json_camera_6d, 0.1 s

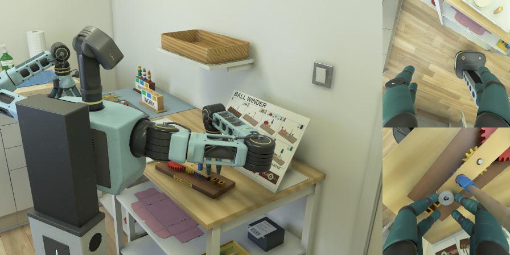R 83 153 1522, 1 92 40, 0 -40 92, 25, tips 18 -21 131, 19 21 131, -19 18 131, -19 -19 131. L -504 -88 1646, 0 92 40, 88 19 -44, 112, tips 19 66 131, 19 -66 131, -19 -66 131, -19 66 131. Base. Camera 1620, 0 -92 -40
{"right": {"position": [0.083, 0.153, 1.522], "rotation": [-1.000, 0.005, 0.003, 0.001, -0.398, 0.917], "gripper": 0.025, "thumb": [0.018, -0.021, 0.131], "index": [0.019, 0.021, 0.131], "middle": [-0.019, 0.018, 0.131], "ring": [-0.019, -0.019, 0.131]}, "left": {"position": [-0.504, -0.088, 1.646], "rotation": [0.475, -0.348, 0.808, 0.880, 0.190, -0.435], "gripper": 0.112, "thumb": [0.019, 0.066, 0.131], "index": [0.019, -0.066, 0.131], "middle": [-0.019, -0.066, 0.131], "ring": [-0.019, 0.066, 0.131]}, "base": [0.000, 0.000, 0.000]}

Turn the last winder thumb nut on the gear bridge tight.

{"right": {"position": [0.080, 0.158, 1.512], "rotation": [-0.834, -0.214, 0.508, 0.551, -0.335, 0.764], "gripper": 0.007, "thumb": [0.018, -0.002, 0.123], "index": [0.019, -0.008, 0.117], "middle": [-0.019, -0.009, 0.117], "ring": [-0.019, 0.007, 0.117]}, "left": {"position": [-0.505, -0.088, 1.646], "rotation": [0.475, -0.348, 0.808, 0.880, 0.190, -0.435], "gripper": 0.112, "thumb": [0.019, 0.066, 0.131], "index": [0.019, -0.066, 0.131], "middle": [-0.019, -0.066, 0.131], "ring": [-0.019, 0.066, 0.131]}, "base": [0.000, 0.000, 0.000]}
